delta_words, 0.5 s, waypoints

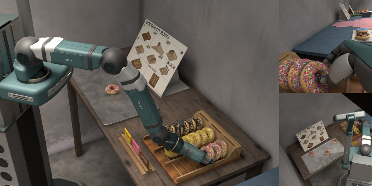R 296 1070 1070, 70 63 34, 50 -9 -86, 19, tips 15 23 124, 15 70 126, 6 44 68. Base. Camera 1903, 1 57 82, 100 -1 0

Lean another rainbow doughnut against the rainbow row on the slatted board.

R left 25 up 29 near 3 tipnear 1 tipleft 1 open 1t501499501i500501500m500499505 B500500500
